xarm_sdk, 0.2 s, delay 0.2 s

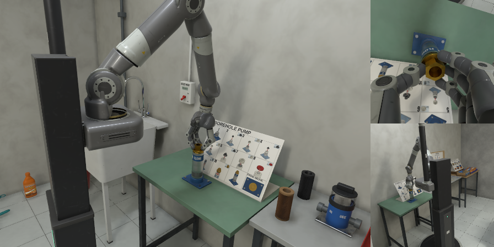R 502 40 203, -5 10 -99, -33 94 11, 31, tips 0 -23 174, 30 18 176, 0 31 179, -30 18 176. Base. Camera -174 -838 659, 53 79 -30, 84 -55 4
arm.set_servo_cartesian([502.1, 39.8, 202.5, 173.8, -1.0, -160.5])
arm.set_gripper_position(173)
arm.move_thumb(0.0, -23.0, 174.1)
arm.move_index(30.3, 17.7, 176.0)
arm.move_middle(0.0, 31.2, 178.7)
arm.move_ring(-30.3, 17.6, 175.9)
base.move(0.0, 0.0, 0.0)

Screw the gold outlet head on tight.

arm.set_servo_cartesian([498.0, 41.1, 201.5, 173.8, -1.0, -203.7])
arm.set_gripper_position(90)
arm.move_thumb(0.0, -13.1, 171.0)
arm.move_index(30.3, 17.8, 176.1)
arm.move_middle(0.0, 16.3, 175.4)
arm.move_ring(-30.3, 17.5, 175.3)
